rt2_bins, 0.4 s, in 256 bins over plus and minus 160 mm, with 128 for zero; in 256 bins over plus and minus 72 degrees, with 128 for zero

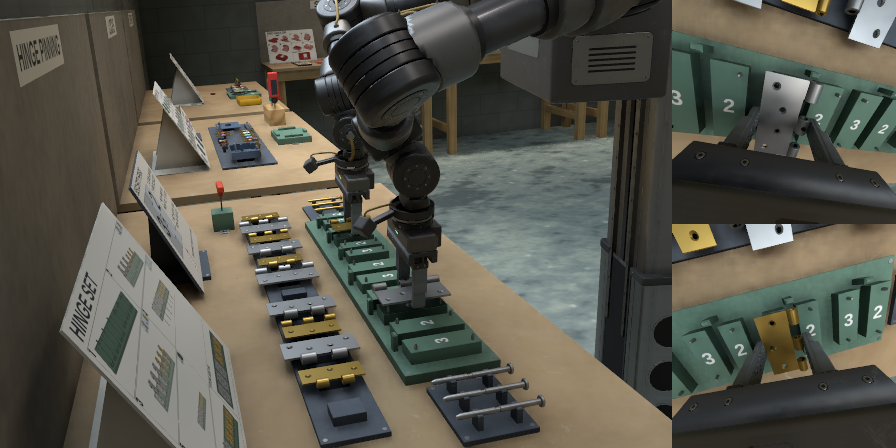R 442 -179 56, 3 -14 -99, 23 -96 15, 50. L 352 188 55, 3 -12 -99, 23 -97 12, 65. Base. Camera 439 1233 514, 3 -95 -31, -100 -1 -6

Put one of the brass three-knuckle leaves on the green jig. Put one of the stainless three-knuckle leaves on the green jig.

0 129 127 123 129 128 128 161 129 127 122 127 128 128 128 128 128 128
